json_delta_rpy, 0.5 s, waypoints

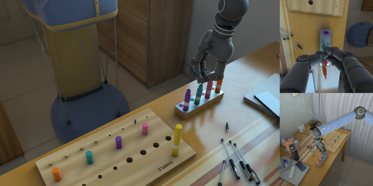R 866 121 145, -15 -7 -99, -99 -3 15, 0, tips 0 -3 174, 15 0 174, -15 7 176. Base. Camera 1369 -461 686, -65 42 -64, 54 84 0

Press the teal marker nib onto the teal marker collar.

{"arm": {"position": {"x": 0.3, "y": 0.0, "z": -10.4}, "rotation": {"roll": 0.0, "pitch": 0.0, "yaw": 0.2}, "thumb": {"thumb_x": 0.0, "thumb_y": 5.5, "thumb_z": -2.5}, "index": {"index_x": 0.0, "index_y": -0.3, "index_z": 0.5}, "middle": {"middle_x": 0.0, "middle_y": -6.4, "middle_z": -2.3}}}
